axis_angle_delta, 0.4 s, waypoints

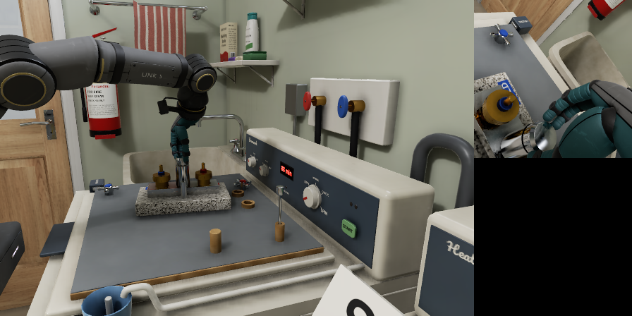R 538 166 137, 2 -8 -100, -16 98 -8, 35, tips 13 16 104, 20 63 105, 5 63 105. Base. Camera 414 -615 335, 31 92 -25, 95 -32 0

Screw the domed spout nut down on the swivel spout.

position: 0.0 -0.2 -0.2; rotation: 0.01 0.03 1.00 19.8; gripper: 3.5; thumb: 0.0 0.0 0.0; index: 0.0 -0.1 0.0
